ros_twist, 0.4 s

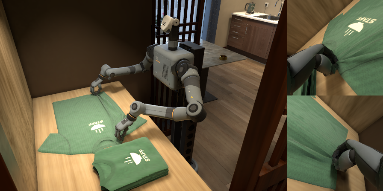R 503 -420 17, 0 0 -100, 100 -2 0, 0, tips 18 46 118, 25 61 123, 6 63 122, -14 63 121. L 513 181 16, 0 0 -100, -100 2 0, 1, tips 18 -44 119, 25 -60 123, 6 -63 123, -14 -62 121. Base. Camera 870 1205 935, -38 -77 -50, -89 45 -1

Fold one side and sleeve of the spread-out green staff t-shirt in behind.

right_twist: {linear: {x: 0.011, y: 0.000, z: 0.000}, angular: {x: 0.00, y: 0.00, z: 0.00}}
right_gripper: {position: 0.000}
right_thumb: {thumb_x: 0.001, thumb_y: 0.009, thumb_z: -0.005}
right_index: {index_x: 0.000, index_y: -0.009, index_z: -0.003}
right_middle: {middle_x: 0.000, middle_y: -0.010, middle_z: -0.001}
right_ring: {ring_x: 0.001, ring_y: -0.010, ring_z: 0.000}
left_twist: {linear: {x: 0.010, y: 0.000, z: 0.001}, angular: {x: 0.00, y: 0.00, z: 0.00}}
left_gripper: {position: 0.000}
left_thumb: {thumb_x: 0.003, thumb_y: -0.014, thumb_z: -0.007}
left_index: {index_x: 0.000, index_y: 0.012, index_z: -0.003}
left_middle: {middle_x: 0.000, middle_y: 0.011, middle_z: -0.001}
left_ring: {ring_x: 0.001, ring_y: 0.009, ring_z: 0.000}
cmd_vel: {linear: {x: 0.000, y: 0.000}, angular: {z: 0.000}}
